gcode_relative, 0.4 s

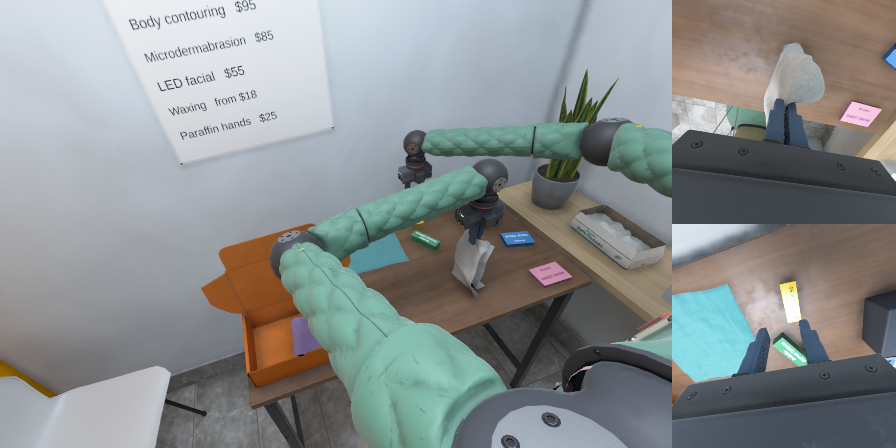R 944 -223 140, 0 0 -100, -14 -99 0, 39. L 598 -198 199, 0 0 -100, -9 -100 0, 3. Base. Camera 100 354 856, 74 -22 -64, -38 -92 -12

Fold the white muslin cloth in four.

T2 G91 G1 X2.7 Y34.4 Z-24.5 A0.0 B0.0 C0.0 S0.0
